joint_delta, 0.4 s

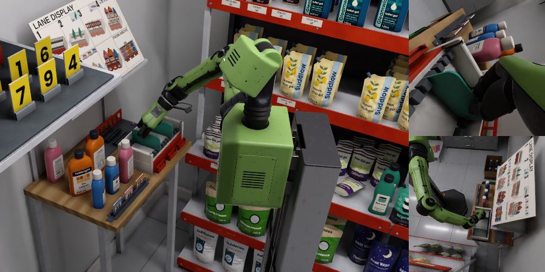R joints -46 91 75 38 25, 406 -546 968, 48 -19 -86, 41 91 3, 0, tips 15 39 124, 24 53 126, 7 54 125, -10 43 56. Torso joints 803. Base. Camera 179 1065 2125, 0 -82 -58, -100 -4 7

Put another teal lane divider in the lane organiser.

R499499500499499507t500496500i500505500m500504501r500500500 B500500500
